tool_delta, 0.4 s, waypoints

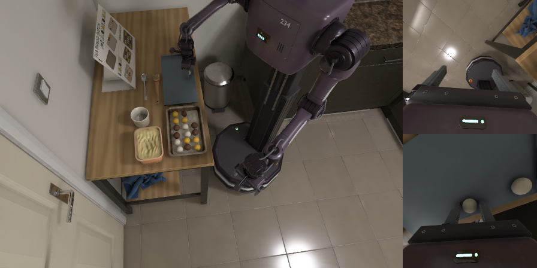R -71 1191 1086, 0 100 0, 20 0 98, 44. L 201 1103 374, 1 100 0, -68 0 73, 110. Base. Camera 2014, 1 87 49, 100 -1 0

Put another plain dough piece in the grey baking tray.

R500500500500500500494 L500500500 B500500500
